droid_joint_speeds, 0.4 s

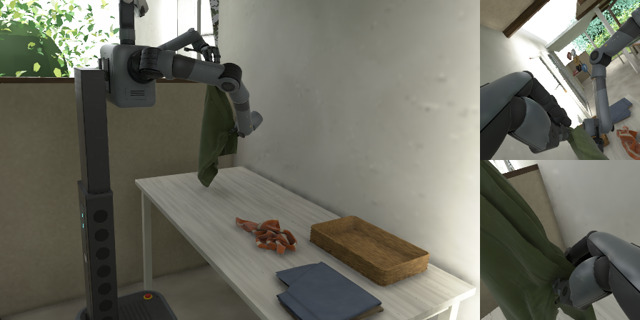R joints 75 46 -113 80 32 33 108, 571 17 1158, -43 70 -57, 83 56 5, 0, tips 18 46 119, 25 61 125, 6 60 125, -13 54 121. L joints 47 74 -18 100 145 -71 -49, 524 158 1487, 0 -57 -82, -4 82 -57, 0, tips 14 -36 123, 24 -48 124, 6 -49 125, -13 -48 121. Torso joints 940. Base. Camera -393 -1690 1548, 50 83 -27, 86 -50 4

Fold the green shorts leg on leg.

[0.01, 0.35, 0.11, 0.31, -0.07, -0.23, -0.18, 1.00, 0.000, 0.000, 0.000, 0.000, 0.000, 0.000, 0.000, 0.000, 0.000, 0.000, 0.000, 0.000, -0.19, 0.16, 0.05, 0.08, -0.05, 0.25, 0.09, 1.00, 0.000, 0.000, 0.000, 0.000, 0.000, 0.000, 0.000, 0.000, 0.000, 0.000, 0.000, 0.000, 0.000, 0.000, 0.000, 0.000]
